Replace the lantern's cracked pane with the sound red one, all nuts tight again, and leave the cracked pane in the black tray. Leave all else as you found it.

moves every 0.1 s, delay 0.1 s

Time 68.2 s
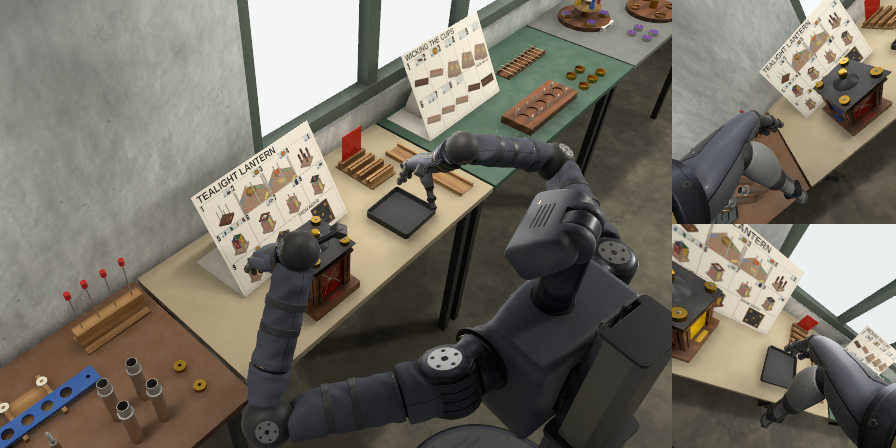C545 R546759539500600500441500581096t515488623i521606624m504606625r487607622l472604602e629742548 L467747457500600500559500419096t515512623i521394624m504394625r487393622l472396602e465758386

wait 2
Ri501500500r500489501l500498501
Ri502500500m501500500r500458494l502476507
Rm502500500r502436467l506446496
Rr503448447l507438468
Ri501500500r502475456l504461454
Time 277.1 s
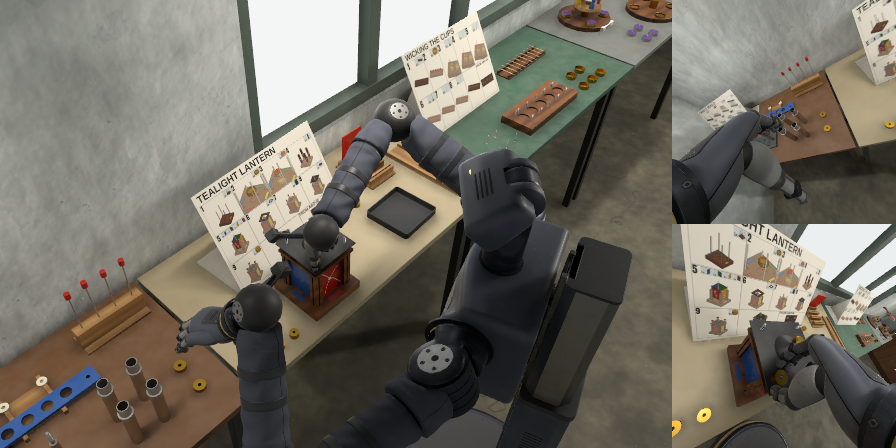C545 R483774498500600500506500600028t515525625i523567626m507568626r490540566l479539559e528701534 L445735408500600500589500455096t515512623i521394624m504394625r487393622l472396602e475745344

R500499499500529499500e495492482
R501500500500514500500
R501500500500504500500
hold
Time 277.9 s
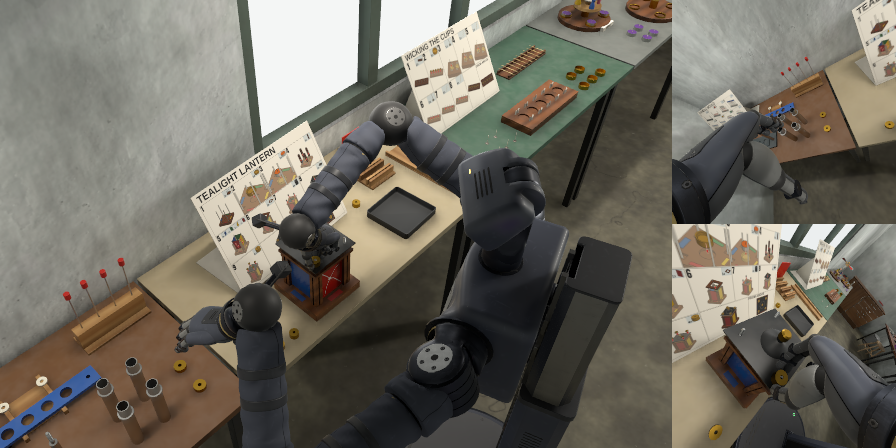C545 R483774497500600500540500592023t515527625i523565626m506565626r490540566l479539559e525697526 L444735408500600500589500455096t515512623i521394624m504394625r487393622l472396602e475745344

R501500501500497500500t500500499i500494499m500493499
R501500501499496500500t500504499i500497499m500497499
R500500500499494500500t500510498i499496499m500497498r500500498l500500499
R500500499500486500500t500516496i499496498m500497497r500500497l500500497
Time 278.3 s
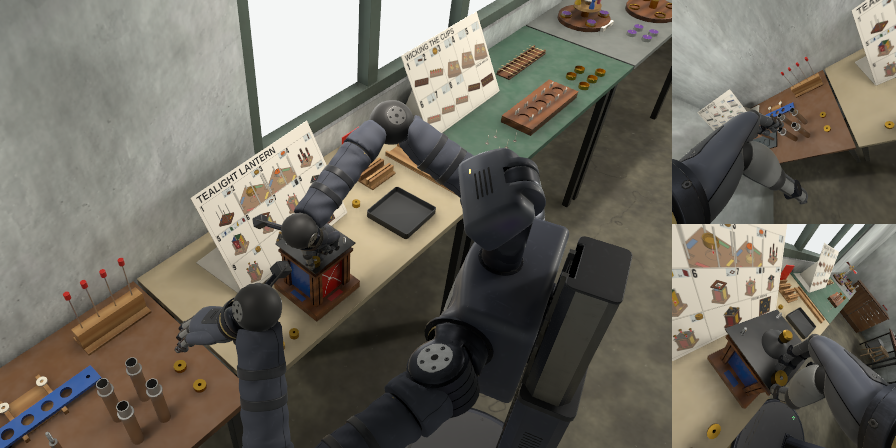C545 R483774498500600499536501593019t516527625i524561626m506561626r490540566l479539559e526697526 L445735408500600500589500455096t515512623i521394624m504394625r487393622l472396602e475745344

R500500499501477500500t500512497m500497498
R500500500500465500500r500500497e512490511
R500500501499456500500r500500497l501500498
R501499501500452501500i499494498m500495498l501501498
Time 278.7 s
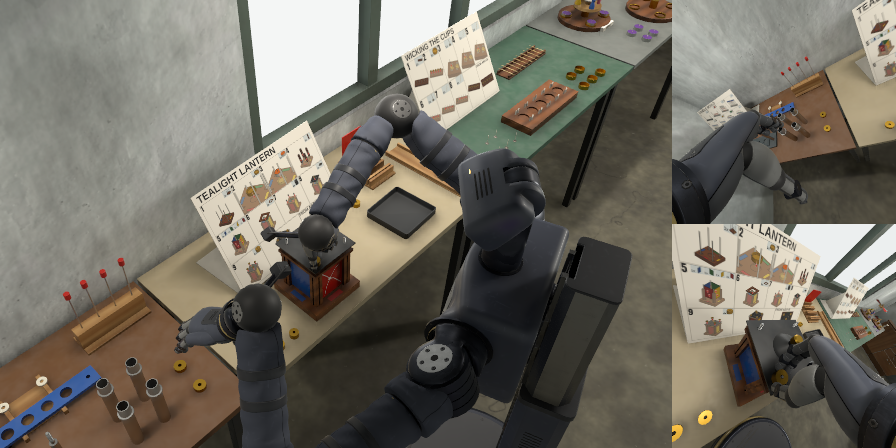C545 R483774497501600500504500600018t516530624i524562625m506562625r491540563l479540556e528695529 L444735408500600500589500455096t515512623i521394624m504394625r487393622l472396602e475745344

R501500501500451501500t500512497i499493498r500500497l500501498e524495529
R500500501500451500500t500513496m500494498r500500497l500500498
R500499501500451500500t500514496l500500498
R500500501499451500500r499501498l500500498e534509538
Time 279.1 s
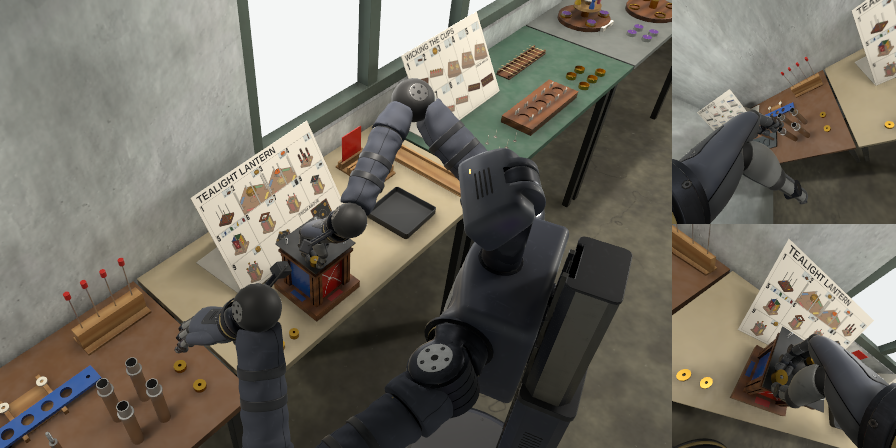C545 R483774497501600500429500571017t516530624i524562625m506562625r491540559l479540554e538693541 L445735408500600500589500455096t515512623i521394624m504394625r487393622l472396602e475745344

R500500501499451501500i499493498l500501498
R501500501499451501500e535515534
R500500501500452500500r500501499l500501499
R500500501500459500500
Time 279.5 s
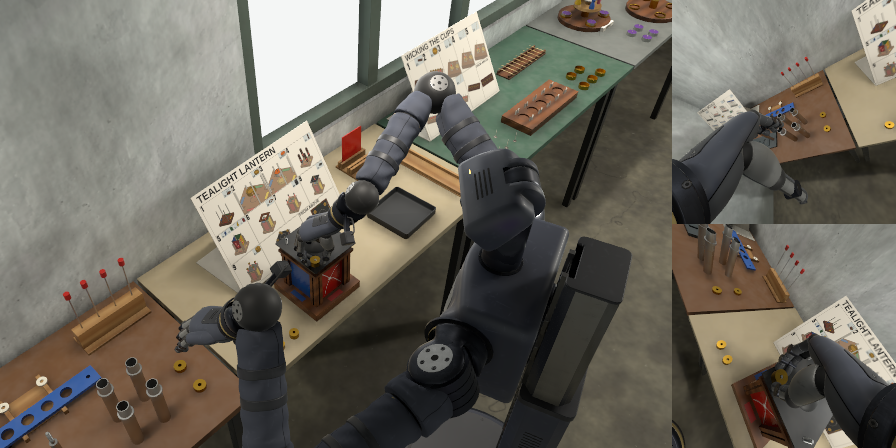C545 R483774497500600500401500514017t516530624i524562625m506562625r490541557l479541552e552698556 L445734408500600500589500455096t515512623i521394624m504394625r487393622l472396602e475746344

R500500501499470500500
R500500501499484500500r500501499e508504506
R500500501499494500500
hold
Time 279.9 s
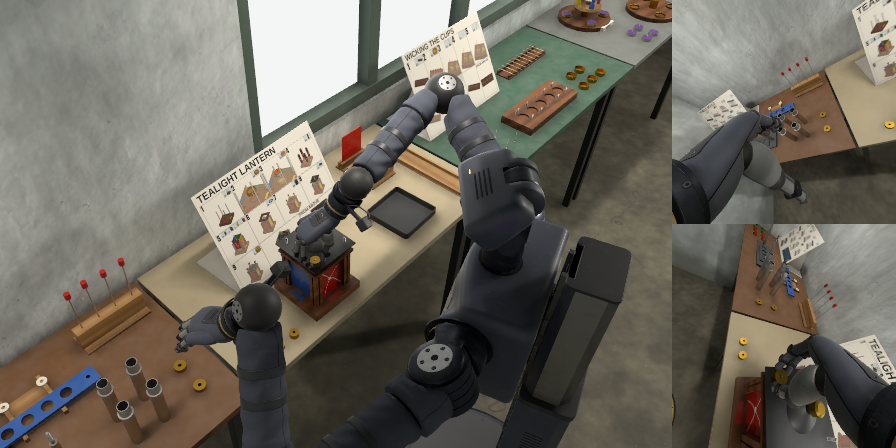C545 R483774497500600500405500468017t517530624i524562625m506562625r490542556l478542551e559702562 L444735408500600500589500455096t515512623i521394624m504394625r487393622l472396602e475746344

hold
R500500501499504500500t499510497i499494498m500496498r500501500
R500500501500508500500t500503499i500498499m500498499
R500500500500517500500t500499500i500501500m500501500r500499500
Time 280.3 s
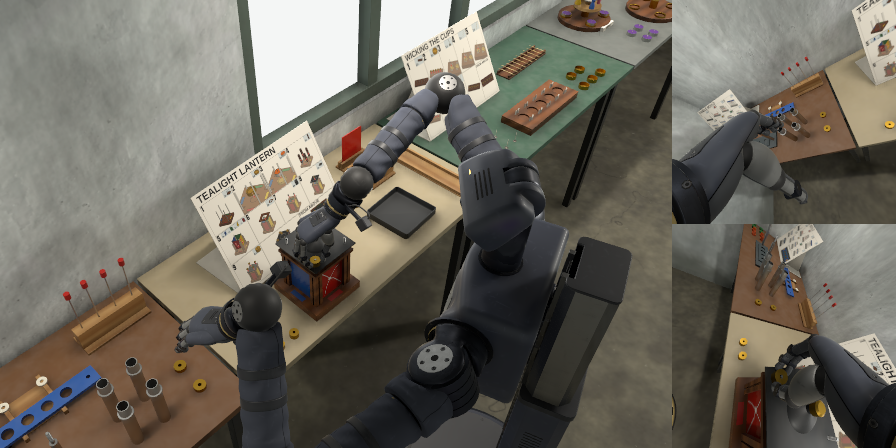C545 R483774497500600499404500471017t516530624i524562625m507562625r490542556l478542551e559702562 L445735408500600500589500455096t515512623i521394624m504394625r487393622l472396602e475746344

R500500500500527500500t500498500i500502500m500502500r500499500
R500500500500538499500t500497500i500504500m500503500e479486481
R500500500500546499500t501497500i500504500m500504500
R499499499501550500500e466483465
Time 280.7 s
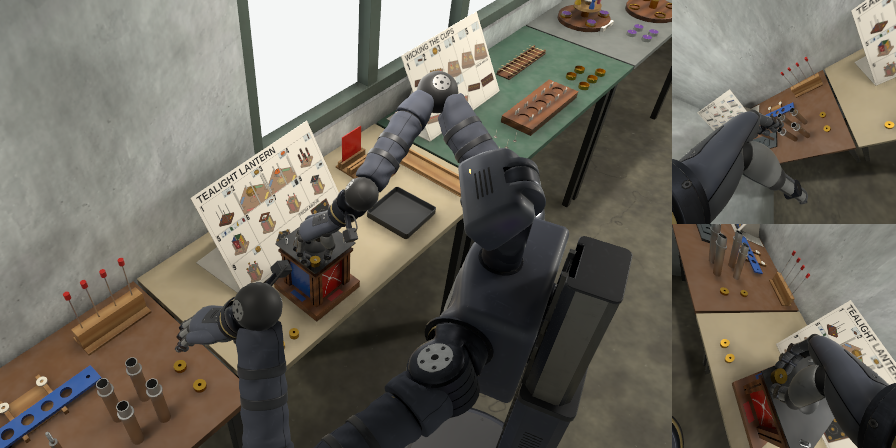C545 R483774498501600499401501516023t516527624i525566625m507565625r490542556l478542551e554699558 L445734409500600500589500455096t515512623i521394624m504394625r487393622l472396602e475745344

R499499499501551500500t500499500m500503500r500499502l501498502
R500500499501551500500t499500500i499501500r500499506l500498506e466489460
R501500500501549499500
R501500499501541499500l500499503
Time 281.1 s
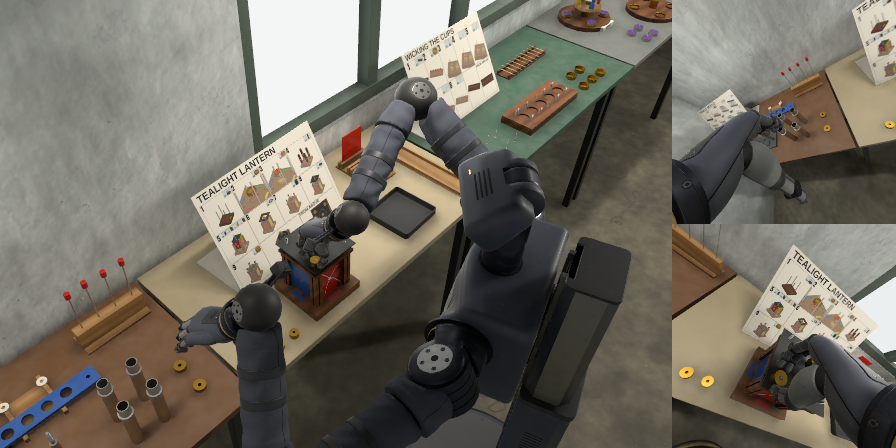C545 R483774498499600499439500579028t516525624i524568625m507568626r490540560l478539555e540693543 L444735408500600500589500455096t515512623i521394624m504394625r487393622l472396602e475746344

R501500499500531499500t499500500r500500502l500500502
R500501500500518500500r500500502
Rl501500502
R501500500r500500502
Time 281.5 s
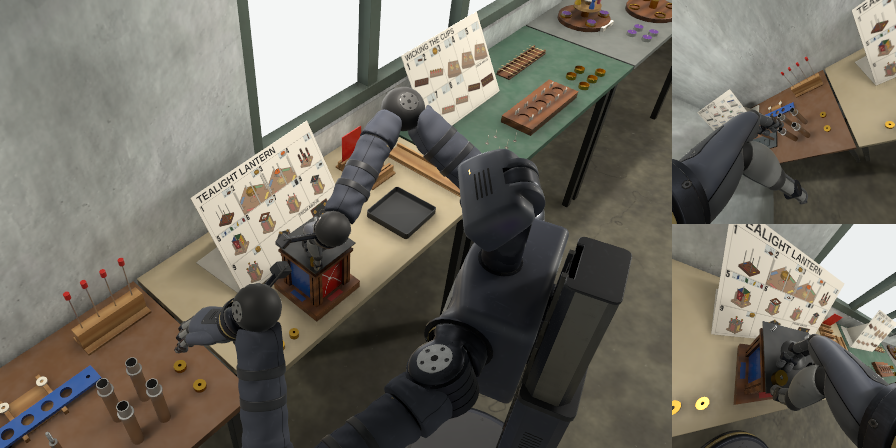C545 R483774497499600500473500596028t515525624i524568625m507568626r490540563l478539558e532694534 L444735408500600500589500455096t515512623i521394624m504394625r487393622l472396602e475746344

Rr500500502l501500502e501497498
Rl500500501
hold
hold
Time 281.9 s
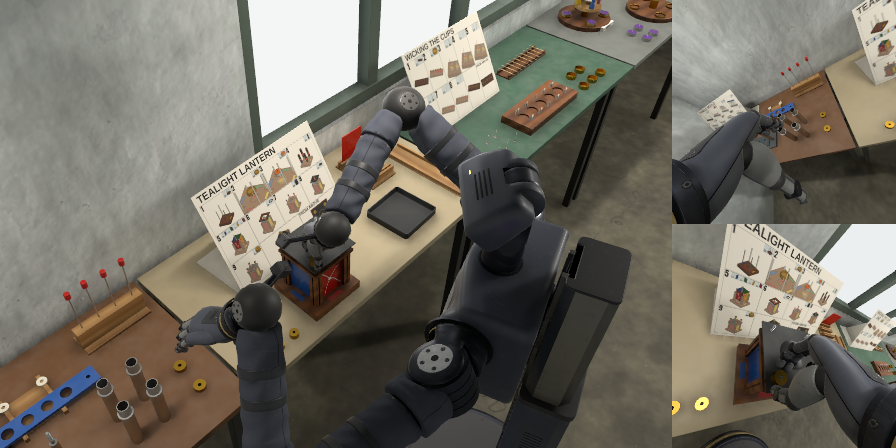C545 R483774497500600500473500596028t515525624i524568625m507568626r490540565l479539559e532693533 L445735408500600500589500455096t515512623i521394624m504394625r487393622l472396602e475746344

hold
Rt500505500i500495500m500494500
R500500500500499499500
R500500500500498499500t500505500i500495500m500494500
R500500500500497500500t500499500i500495500m500494500
R500500500500496501500t500499500i500495500m500499500
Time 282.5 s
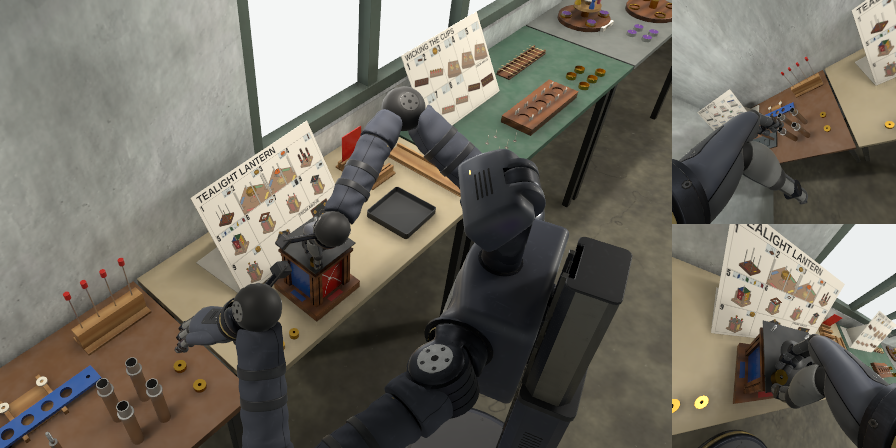C545 R483774497501600500472500596020t515528625i524564626m507563626r490540566l479539560e532693533 L445735408500600500589500455096t515512623i521394624m504394625r487393622l472396602e475746344

R501500500500494500500t500505499i500498500m499498499
R501500500500486500500t501511497i499497498m499497497r500500498l500500498
R500500500499476500500t501514497i499496498m500495498r500500497l501500497
R500500500499463500500t500510497m500496498e521499526
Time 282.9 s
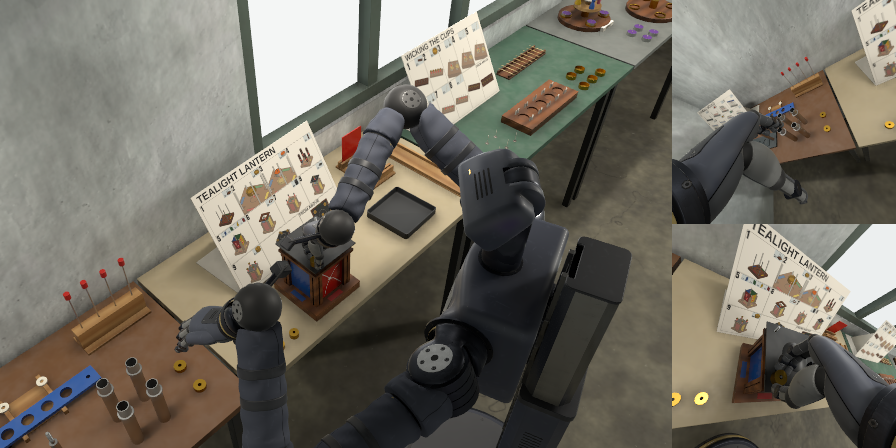C545 R483774497500600500460500592018t515529625i524563626m506561625r490540565l479539559e534693535 L444735408500600500589500455096t515512623i521394624m504394625r487393622l472396602e475746344

R500500501500451500500t500509498r500500497l501501497
R500500501500445501500t500510497i499495498m500495498r500500497e536509542
R500500500499444500500t500511497i499494498l500500498
R500500500499449500500t500513496i499493498m500495498r500500497l500500498e536516535
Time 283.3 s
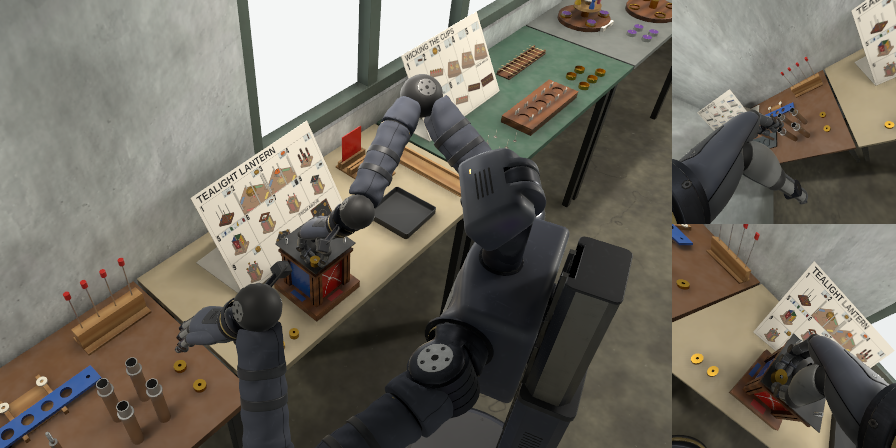C545 R483774497501600500412500547017t516530624i524562625m506561625r491540561l479540555e545695549 L445735408500600500589500455096t515512623i521394624m504394625r487393622l472396602e475745344

R501500500499454501500m500494498l500500498e530509523
R501499500500458501500r499501497l500501498
R500499500500462500500l500501498
R500500500499466500500
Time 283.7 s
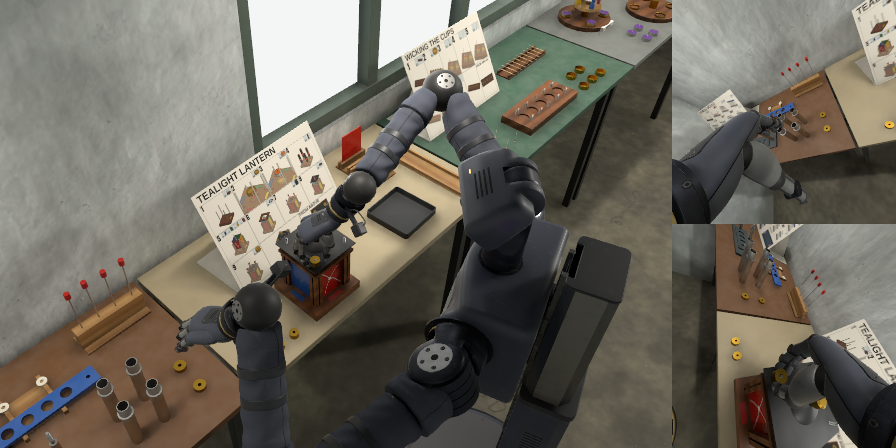C545 R483774497500600501402500478016t516531624i524563625m506562625r490541558l479540553e558699560 L445735408500600500589500455096t515512623i521394624m504394625r487393622l472396602e475745344

R500499500499467500500e503532515
R500499500499465500500t499510497i499494498m500494498r500501499l500501499e497549516
R500500500500463500500t500512497i498493498e492557513
R500501500500461500500e485557505
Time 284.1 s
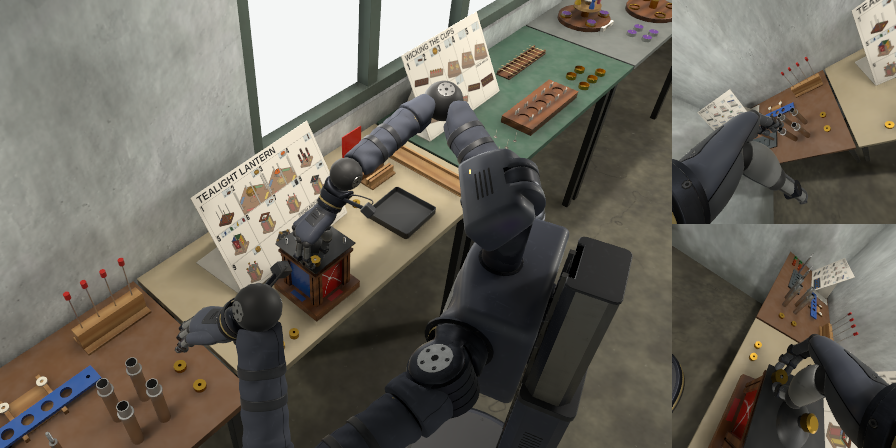C545 R483773497501600500426500433017t515530624i524562625m506561625r490541557l478541552e559713566 L445735408500600500589500455096t515512623i521394624m504394625r487393622l472396602e475746344

R500501501500454500500r500501499e475549494
R500500500500449500500i499493498
R500500500499455501500
R500499500499467501500
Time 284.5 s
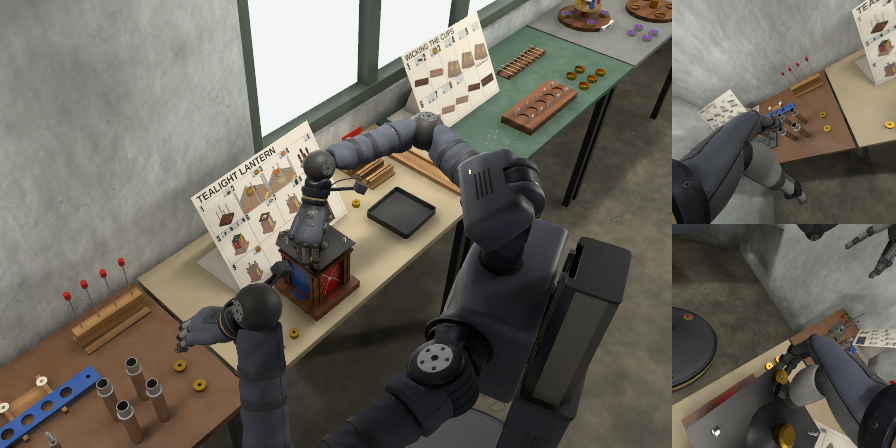C545 R483774497501600500483500402017t515531624i524563625m506562626r490542556l478542551e550733565 L445735408500600500589500455096t515512623i521394624m504394625r487393622l472396602e475746344

R500497500500482500500
R500496500501494500500t501510497i499494498
Rt501508498i499495498m500495498
hold
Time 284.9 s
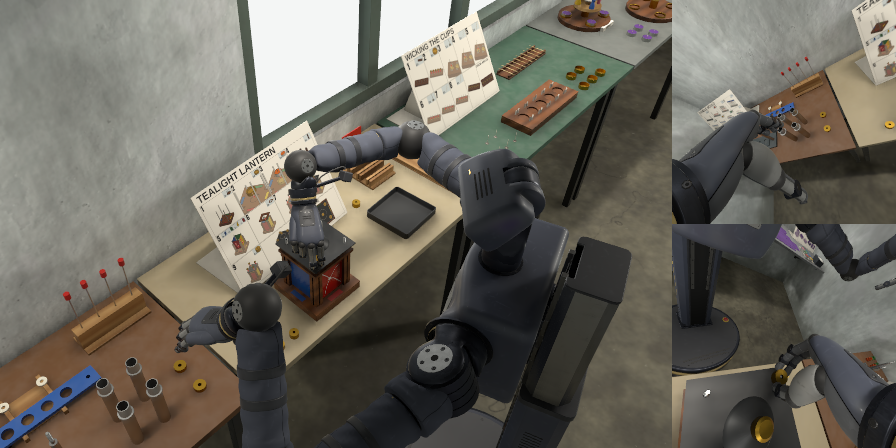C545 R483773497500600499514499401017t515530624i524562625m506562625r490543556l478542551e543734560 L444735408500600500589500455096t515512623i521394624m504394625r487393622l472396602e475746344

Rt501509498i499495499
hold
R501498500
R500490500500502500500
